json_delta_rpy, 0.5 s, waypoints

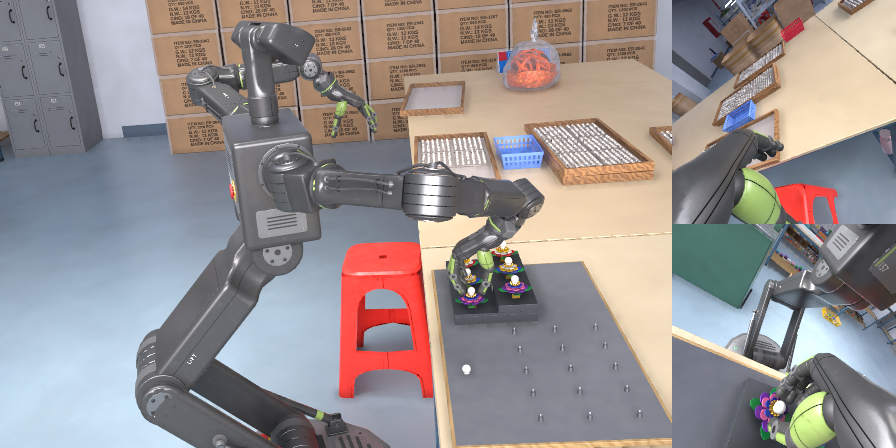R 381 -277 73, 0 0 -100, -87 49 0, 24, tips 15 27 124, 21 66 125, 3 67 126, -13 67 122, -28 69 110. L 314 456 253, 0 0 -100, -100 0 0, 96, tips 15 12 123, 21 -106 124, 4 -106 125, -13 -107 122, -28 -104 102. Base. Camera -153 -1725 815, 17 92 -35, 97 -21 -9

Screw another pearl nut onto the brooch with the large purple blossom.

{"right": {"position": {"x": 0.6, "y": 0.9, "z": 0.5}, "rotation": {"roll": -0.5, "pitch": 0.3, "yaw": 13.0}, "thumb": {"thumb_x": 0.1, "thumb_y": 0.0, "thumb_z": 0.0}, "index": {"index_x": 0.0, "index_y": 0.1, "index_z": 0.0}, "middle": {"middle_x": 0.1, "middle_y": 0.6, "middle_z": -0.5}, "ring": {"ring_x": 0.0, "ring_y": 0.1, "ring_z": 0.0}, "little": {"little_x": 0.0, "little_y": -0.2, "little_z": 0.0}}, "left": {"position": {"x": -0.1, "y": 0.3, "z": 0.1}}, "base": {"forward": -0.1, "left": -0.1, "turn_left": 0.0}}
